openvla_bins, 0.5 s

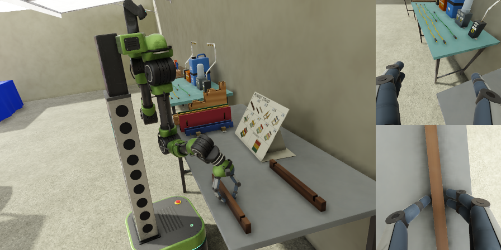R 164 293 1065, 17 99 1, -97 17 -18, 30, tips 0 -24 146, 12 23 147, -12 23 147. L -231 -313 2131, 22 24 95, 98 -5 -21, 126, tips 0 75 145, 12 -74 147, -12 -74 147. Base. Camera 692, -12 -93 -35

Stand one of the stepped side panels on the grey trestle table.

123 85 133 128 128 128 60 128 129 128 128 128 128 128 128 128 128 128 128 128 128 128 255 128 128 128 128 128 128 128 128 128 128 128 128
